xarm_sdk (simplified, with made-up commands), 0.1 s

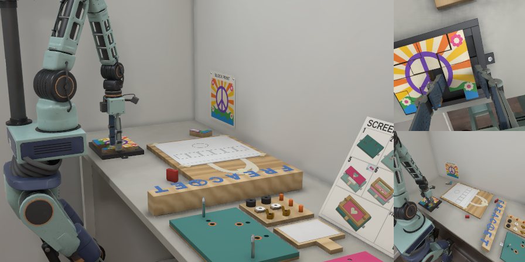R 269 151 42, 0 0 -100, 0 -100 0, 63. Base. Camera -283 -1800 586, 40 88 -24, 91 -42 -1
arm.set_servo_cartesian([268.8, 151.1, 42.3, 179.9, 0.2, 0.0])
arm.set_gripper_position(385)
base.move(0.0, 0.0, 0.0)

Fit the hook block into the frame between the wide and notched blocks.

arm.set_servo_cartesian([273.7, 152.1, 60.3, 179.9, 0.1, 0.0])
arm.set_gripper_position(601)
